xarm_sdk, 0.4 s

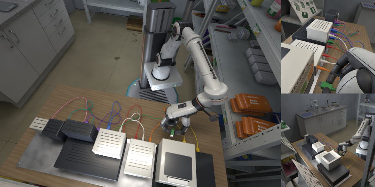R 669 -181 108, 41 -14 -90, -46 -88 -7, 3, tips 26 49 155, 26 81 157, 9 65 88, -15 62 79, -32 59 72. Base. Camera 854 -434 810, -54 18 -82, 24 97 5
arm.set_servo_cartesian([668.8, -180.6, 108.1, -175.5, -25.4, -29.6])
arm.set_gripper_position(17)
arm.move_thumb(26.0, 49.0, 154.8)
arm.move_index(25.6, 81.4, 156.8)
arm.move_middle(9.1, 64.6, 88.1)
arm.move_ring(-14.5, 62.0, 78.9)
arm.move_little(-31.6, 59.3, 71.8)
base.move(0.0, 0.0, 0.0)

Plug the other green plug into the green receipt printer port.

arm.set_servo_cartesian([647.1, -192.1, 95.4, -176.4, -26.9, -12.7])
arm.set_gripper_position(0)
arm.move_thumb(28.9, 73.1, 142.6)
arm.move_index(30.6, 59.4, 142.8)
arm.move_middle(9.1, 63.7, 89.1)
arm.move_ring(-14.5, 61.0, 78.9)
arm.move_little(-30.9, 59.2, 72.2)
base.move(0.0, -0.1, 0.0)
